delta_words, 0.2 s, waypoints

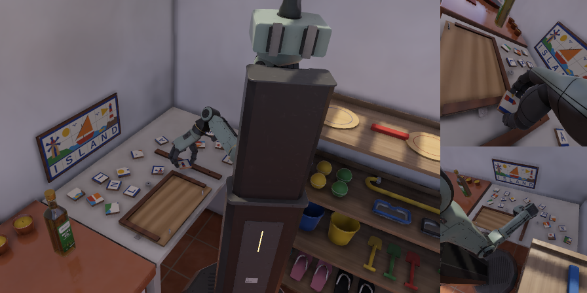R -86 1066 1314, 0 100 1, -94 0 -34, 51, tips 20 21 149, 30 91 150, 8 91 150, -13 51 68. Base. Camera 1145, 5 59 81, 100 -8 0

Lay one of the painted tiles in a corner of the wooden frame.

R left 31 down 3 near 36 tipnear 1 ccw 27 close 14t501512498i499493499m500493499r500499500 B500500500
